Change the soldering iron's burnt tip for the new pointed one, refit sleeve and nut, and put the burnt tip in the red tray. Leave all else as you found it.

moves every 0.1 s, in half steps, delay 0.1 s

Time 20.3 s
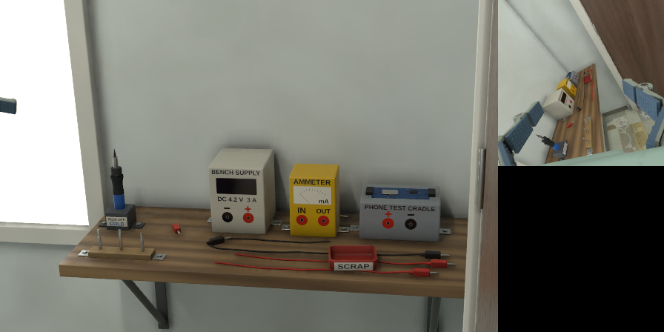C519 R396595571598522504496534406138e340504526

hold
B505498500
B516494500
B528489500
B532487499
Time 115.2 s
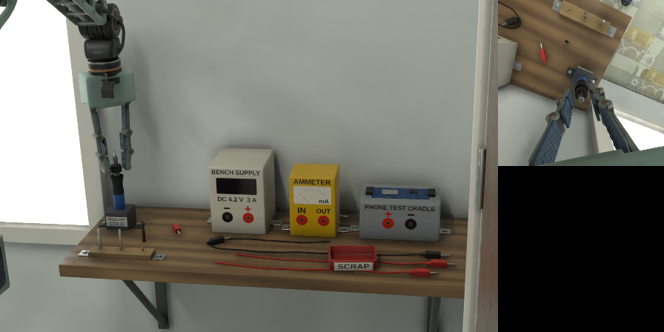C519 R426632642500600500415500447030e411528563

R499500499500394500500
R500502500499396499500
R500502500499396499500
R500500500500394500500
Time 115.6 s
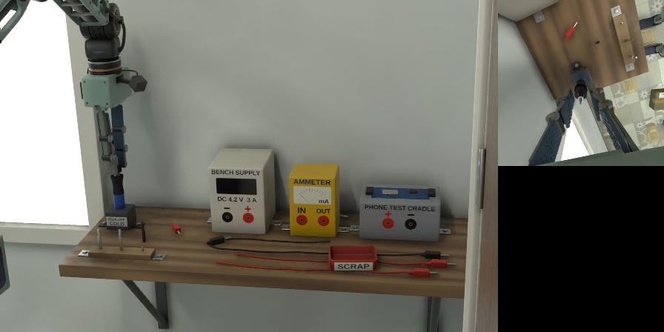C519 R426632642500600500479500402030e416529561

R501500499500394500500
R500502500499394499500
R500502500499394499500
R500500500500404500500
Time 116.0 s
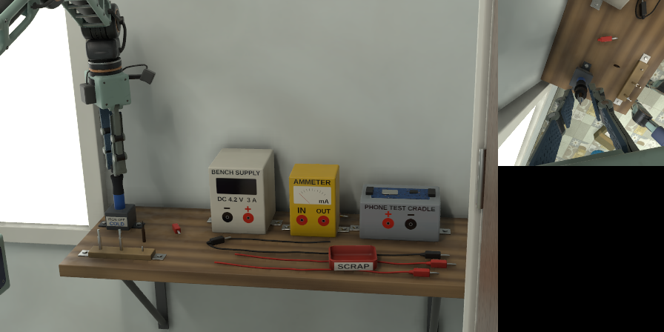C519 R426632642500600500556500417030e421530560

R500500500500438500500
R499500499500474500482
hold
R500500500500504500500
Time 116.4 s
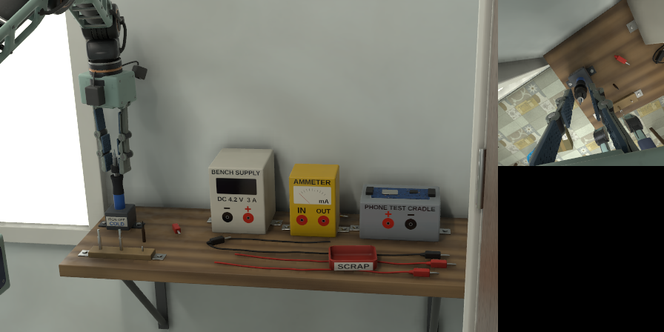C519 R426632642500600500588500453030e424532559

R501500501500542500500
R501500501500584500500
R501500501501604501500
R501500501501608501500
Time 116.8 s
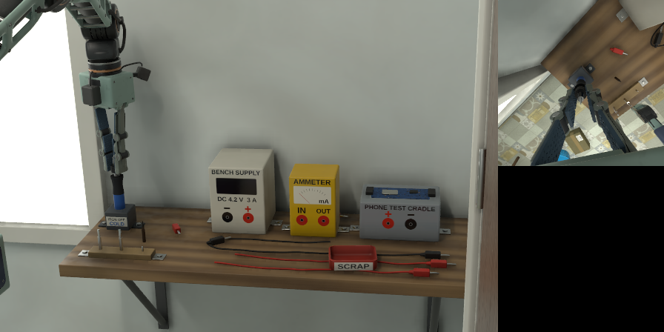C519 R426632642500600500570500429020e422531560

R501500501500606500500
R501498501500606500500
R503498500501606501500
R503498500503608500500
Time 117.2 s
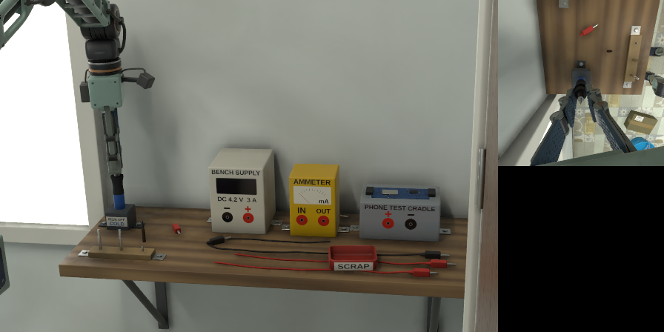C519 R426632642500600500497500400020e417529561

R501498499501608499500
R501498499500606500500
R501498499500606500500
R501498499500606500500
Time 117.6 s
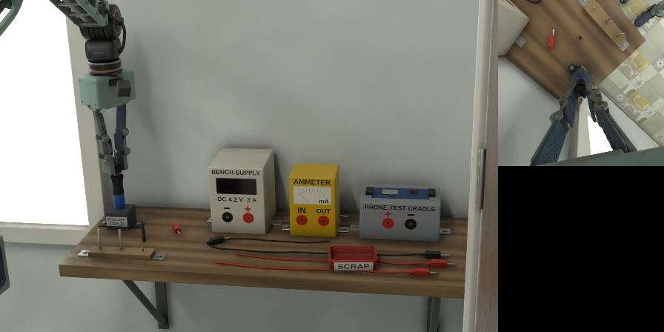C519 R426632642499600500419500441020e411528563

R501498499500608500500
R501498499500608500500
R500498500500606500500
R500498500501606501500
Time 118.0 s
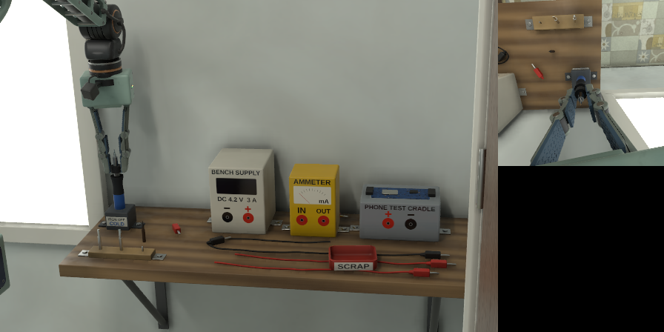C519 R426632642500600500400500508020e407527564

R499496499503608500500
R499496499501606499500
R499496499501606501500
R499496499501606501500
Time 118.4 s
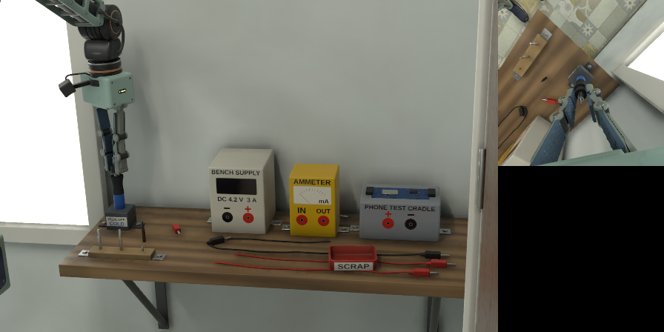C519 R426633642500600500437500577020e401527565

R499496499501606501500
R497496500501606501500
R499496501503604500500
R499496501503604500500
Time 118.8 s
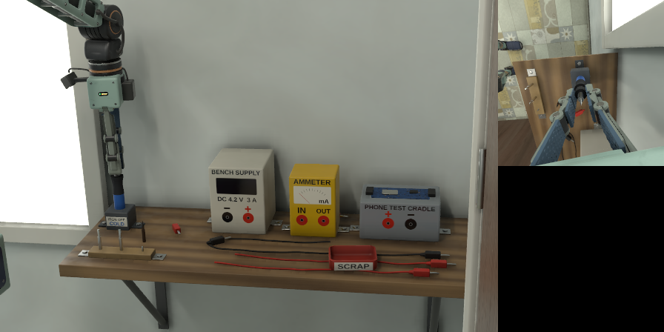C519 R427633642500600500513500599020e397529567

R499496501503608500500
R499496501503600500500
R499496501503562500500
hold
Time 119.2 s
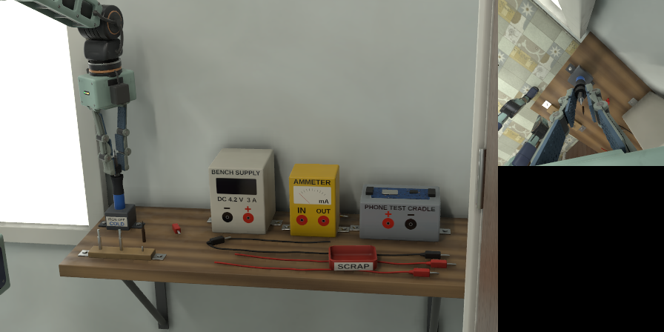C519 R426633642500600500578501562020e392530568

hold
R499496501500500500500
hold
hold
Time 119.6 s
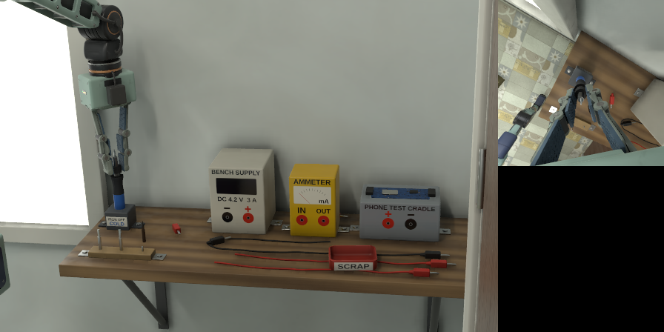C519 R426633642500600500584501554020e391531569

R499496501501496499510
R499496501501488499500
R499496501500452500500
R501502499497414500500
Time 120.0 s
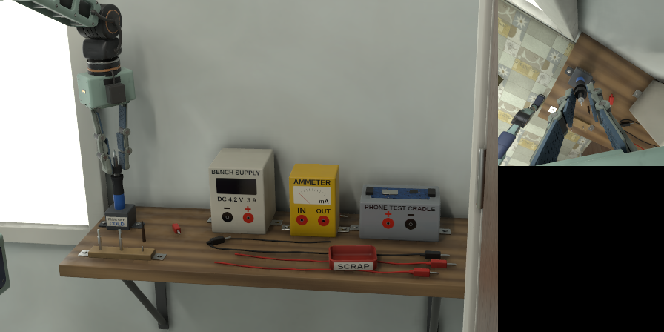C519 R426632642500600500583500556029e391530568

R503502500499396499500
R501502499500394500500
R501500499499394499500
R500500500499396499500
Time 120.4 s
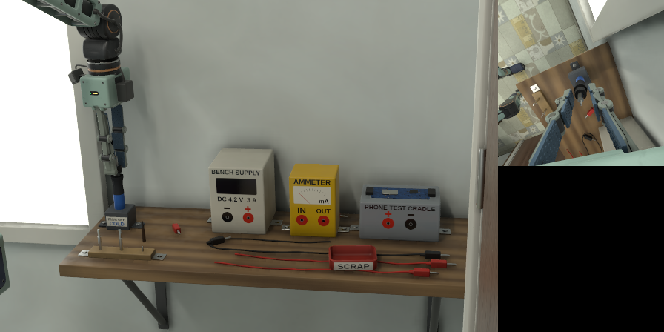C519 R426632642500600500526500597030e396528567

R497500500497396500500
R501500499497396500500
R501500499500396500500
R500500500500394500500
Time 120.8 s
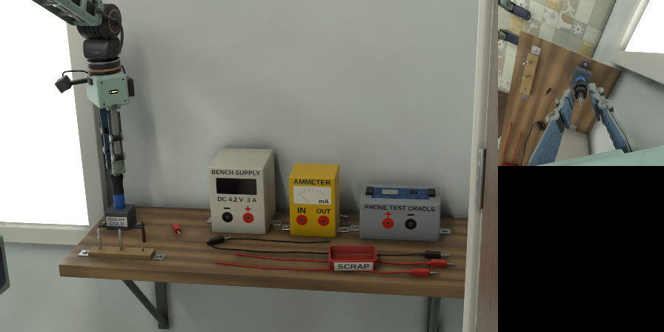C519 R426632642500600500449500586030e401528566

R500500500499394499500
R501502501499396499500
R500502500499394499500
R500500500499394499500
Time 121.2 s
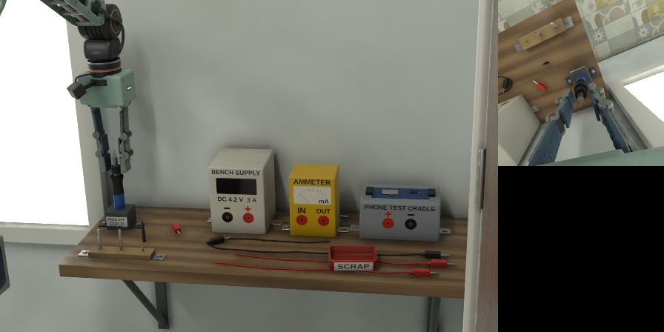C519 R426632642500600500403500523030e406527564

R500500500499396499500
R500500500497396500500
R500500500497394500500
R500500500500394500500
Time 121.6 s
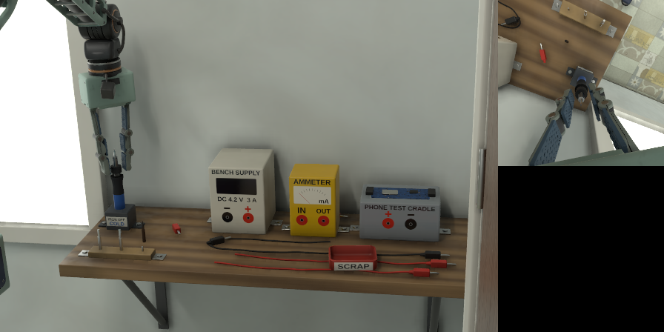C519 R426632642500600500415500447030e411528563

R499502499500394500500
R500502497499396499500
R500502500499396499500
R499500501500396500500
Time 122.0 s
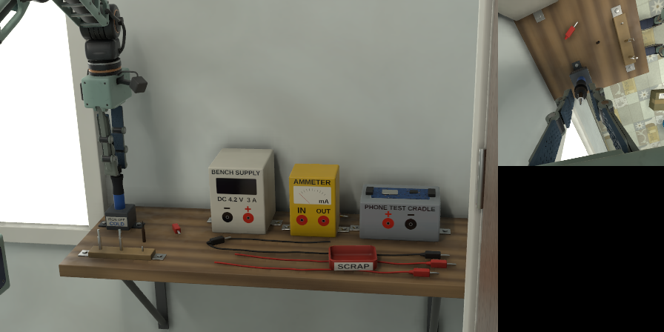C519 R426632642500600500479500402030e416529561

R500500500500394500500
R501500499499396499500
R500500500499394499500
R500500500500404500500
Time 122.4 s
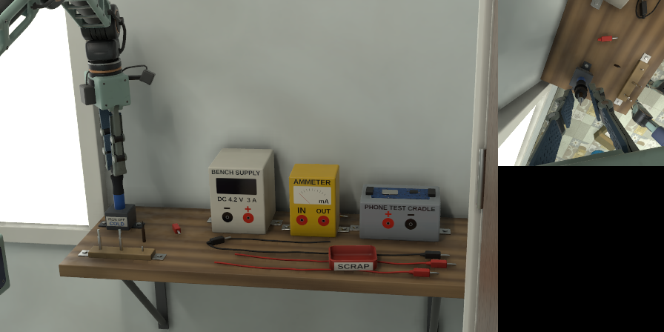C519 R426632642500600500556500417030e421530560

R500500500500436500500
R500500500500474500482
R499500501500492500500
R500500500500504500500
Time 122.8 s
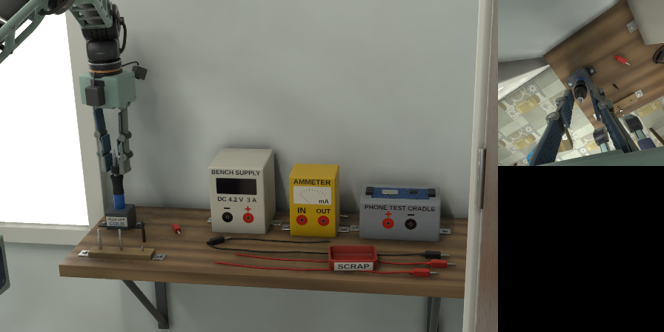C519 R426632642500600500588500453030e424532559

R500500500500544500500
R500500500500584500500
R500500500501602501500
R500500500501608501500
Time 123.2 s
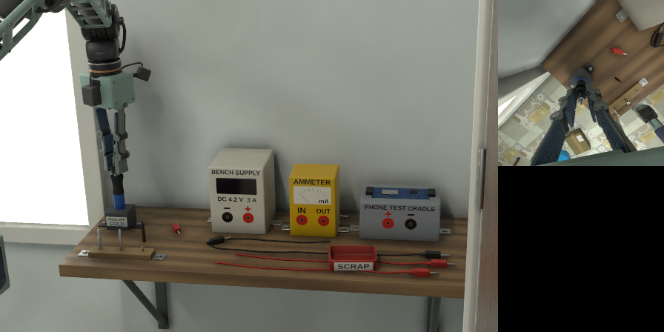C519 R426632642500600500570500428020e422531560

R500500500501606501500
R500500500501606501500
R500500500501608501500
R500500500500606500500
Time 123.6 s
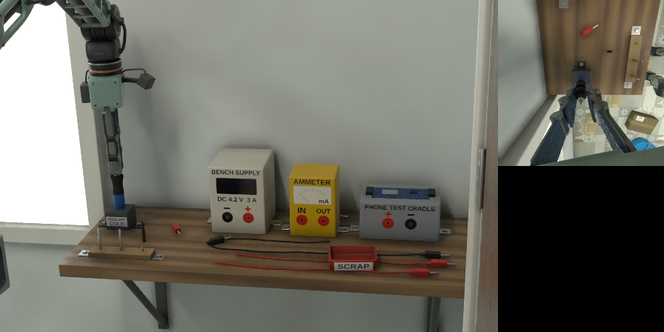C519 R426632642500600500496500400020e417529561

R500500500500606500500
R500498500501608501500
R500498500501606501490
R500498500500606500500
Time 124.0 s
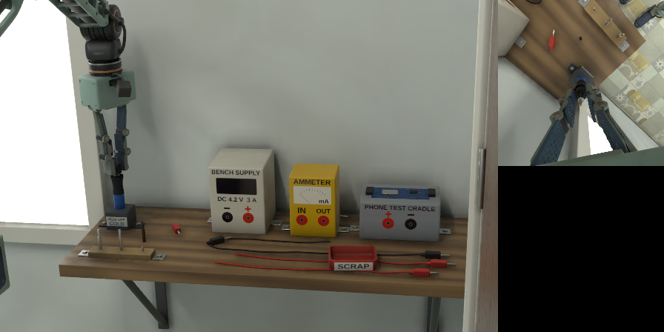C519 R426632642500600500425500434020e412528563

R500498500500606500500
R500498500501604499500
R500498500501606499500
R500498500501606501500
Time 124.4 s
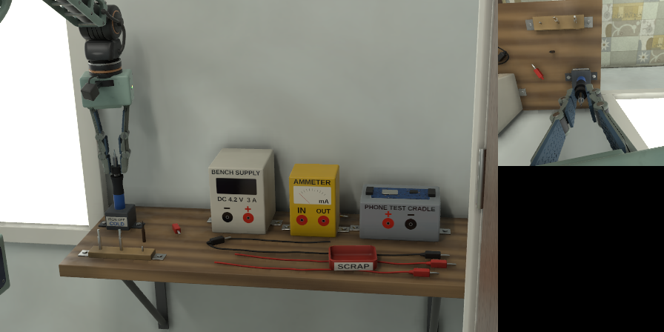C519 R426633642500600500400500508020e407527564

R500498500501606501500
R500498500503608500500
R500498500503608500500
R500498500501606501500
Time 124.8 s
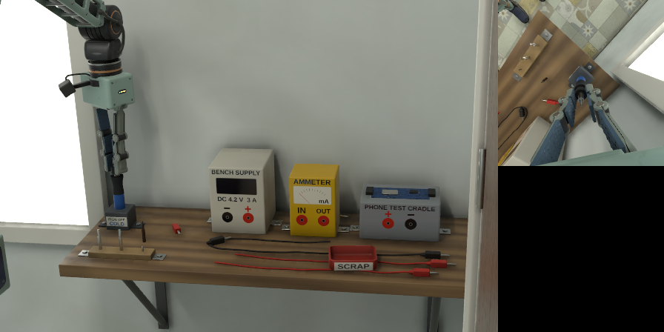C519 R426633642500600500437500578020e401528566

R500498500501608501500
R500496500503606500500
R500496500503606500500
R500496500503606500500
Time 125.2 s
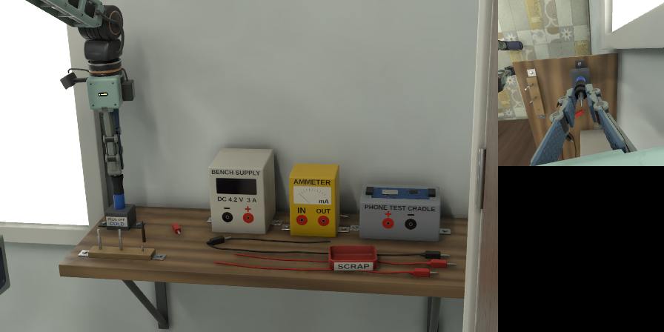C519 R426633642500600500513500599020e396529567

R500496500503606500500
R500496500501600499500
R500496500501560499500
R500496500501522499500
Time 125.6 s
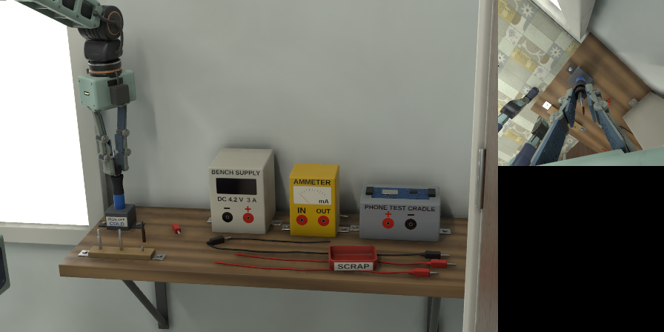C519 R426633642500600500579500562020e392530568

hold
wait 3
R500494500
R500492500
hold
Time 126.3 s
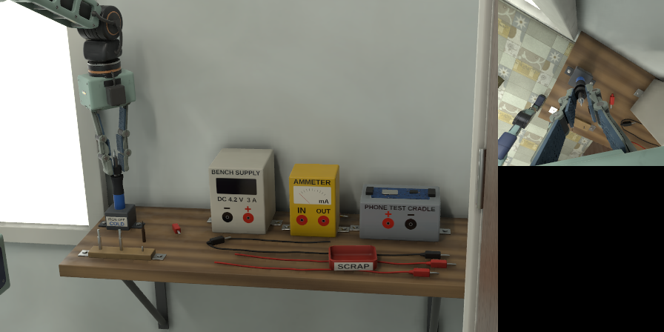C519 R426633642500600500584500554020e391530568

hold
R499498499500500500500
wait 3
R500496500500498500510
R500494500500488500500
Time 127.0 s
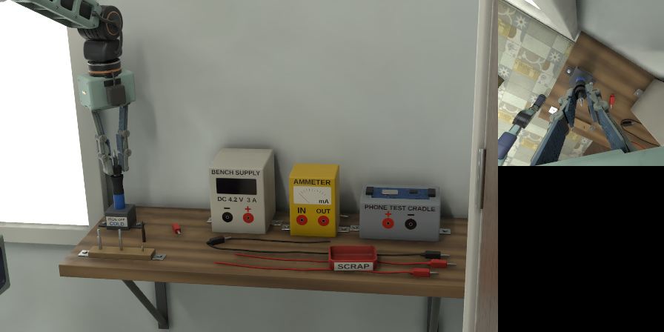C519 R426633642500600500584500554020e391531569

R500494500500452500500
R501500499499416499500
R501502499499400499500
R499500499499396499500
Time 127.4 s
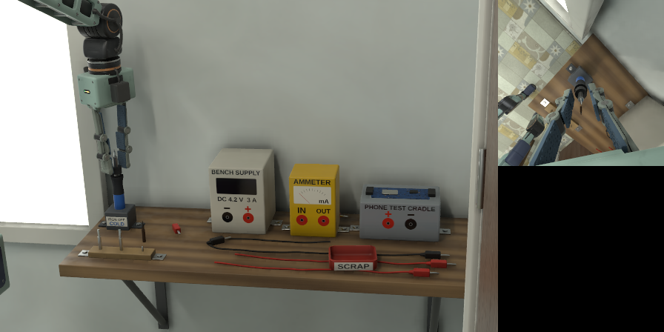C519 R426632642500600500553500585030e394529567

R500500500500396500500
R500500500499394501500
R501500499497394500500
R500500500499394499500
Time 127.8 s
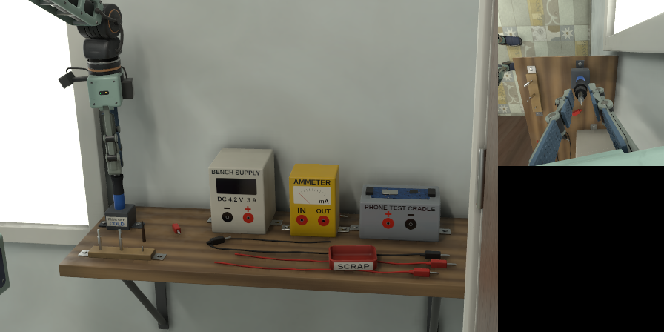C519 R426632642500600500486500599030e398528566

R500500500499396499500
R500502500499394499500
R500500500500396500500
R500500500500394500500
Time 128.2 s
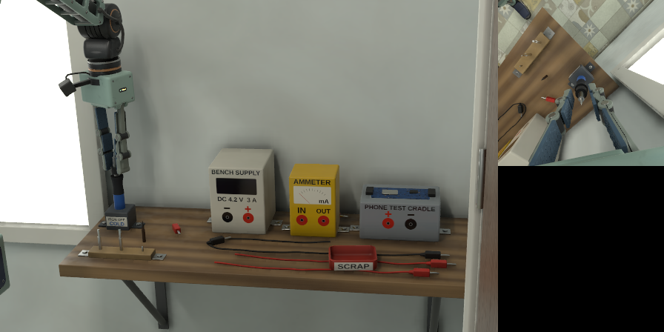C519 R426632642500600500420500560030e403527565

R500500500499394499500
R500500500499396499500
R500500500499396499500
R500500500499396499500
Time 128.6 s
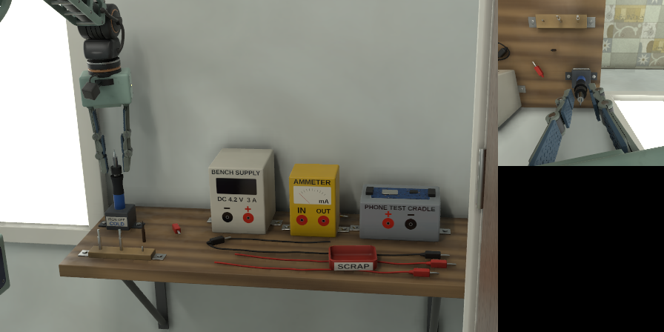C519 R426632642500600500401500484030e409527563

R500502500497396500500
R500502500497394500500
R500502500500396500500
R500500500500396500500
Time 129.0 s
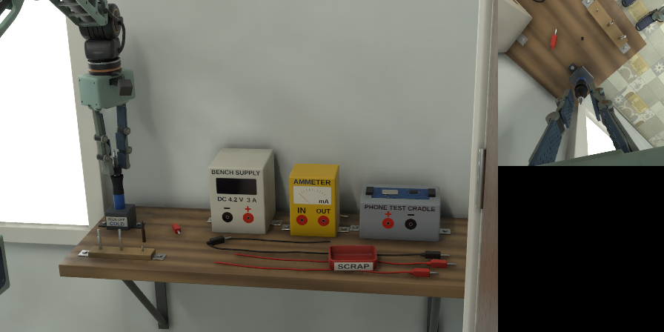C519 R426632642500600500443500418030e414528562

R501500499499394499500
R500500500499392499500
R500500500500396500500
R500500500500394500500
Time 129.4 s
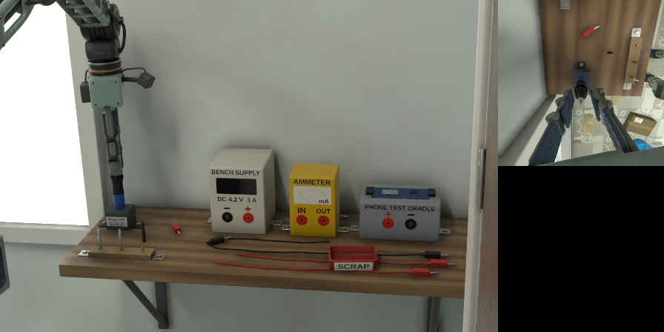C519 R426632642500600500518500402030e419530561

R499502499499394499500
R499502499499402499500
R500500500500438500500
R501500501500476500482
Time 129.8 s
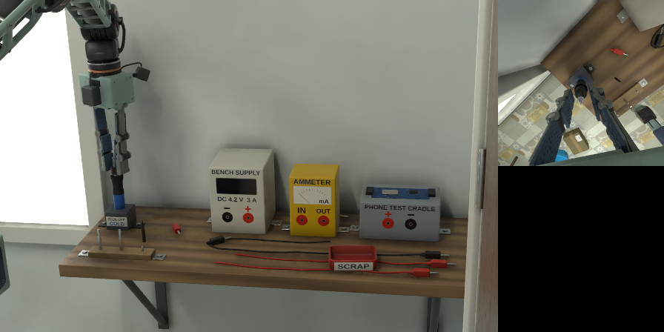C519 R426632642500600500583500444030e423531560

R500500500500492500500
R497500500500504500500
R500500500500542500500
R500500500501584501500
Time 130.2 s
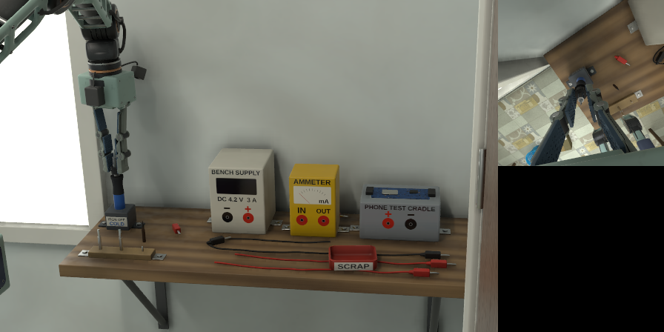C519 R426632642500600500588500452020e424532559

R500500500501604501500
R500498500501608501500
R500498500501606501500
R500498500501604501500
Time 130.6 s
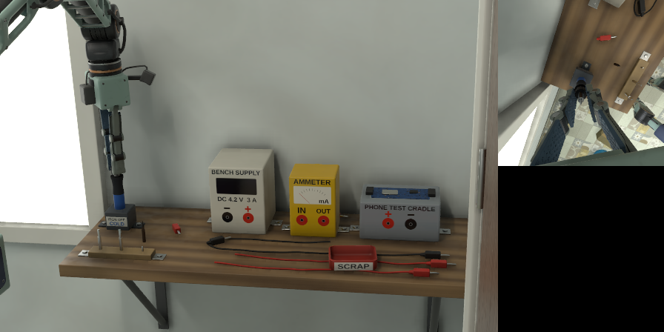C519 R426632642500600500535500406020e420530561

R500498500501606501500
R500498500500608500500
R500498500500606500500
R500498500501606501500
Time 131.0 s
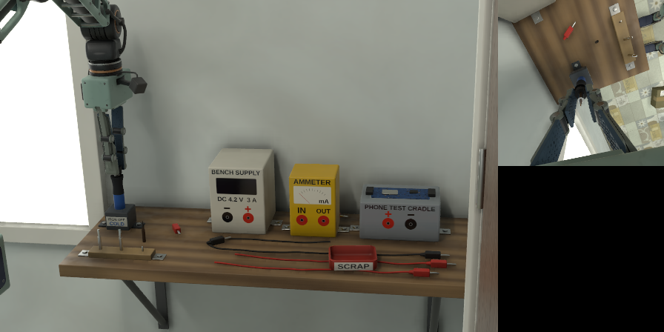C519 R426632642500600500457500409020e415529562

R500498500501608501500
R500498500500608500500
R500498500500608500500
R500496500500606500500
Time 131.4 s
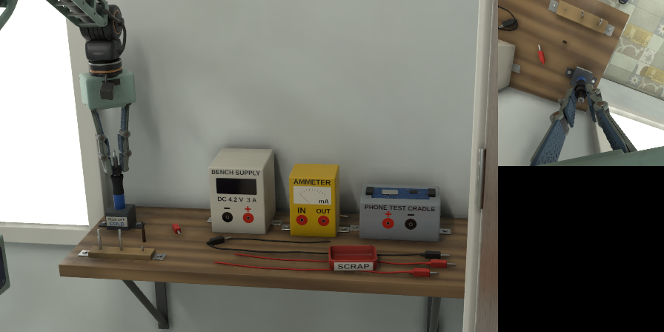C519 R426633642500600500405500468020e410528563

R500496500501606499500
R500496500503608500500
R500496500503606500500
R500496500501604501500
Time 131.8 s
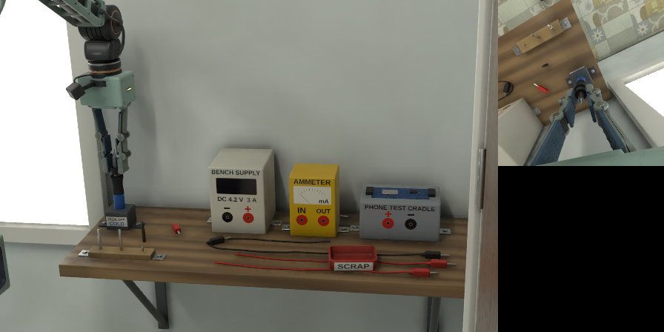C519 R426633642500600500412500547020e404527565

R500496500501606501500
R500496500501608501500
R500496500503606500500
R500496500503606500500
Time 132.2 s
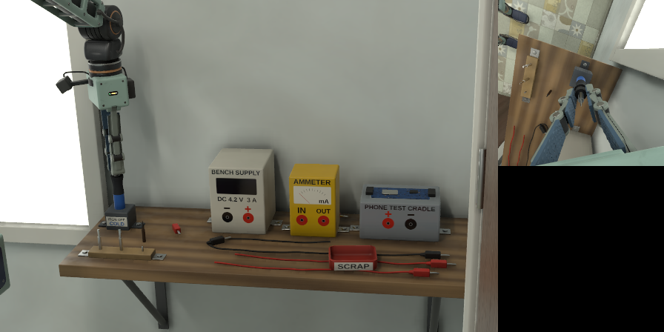C519 R426633642499600500482500598020e398528567

R500496500501606499500
R500496500500608500500
R500496500501606501500
R500496500503600500500
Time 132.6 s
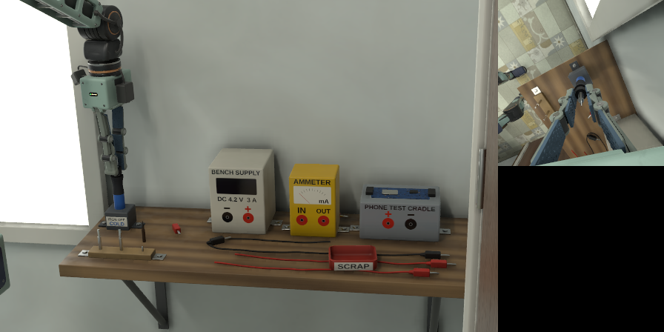C519 R426633642500600500550501587020e394530568

R500496500501560499500
R500494500501520499500
hold
hold
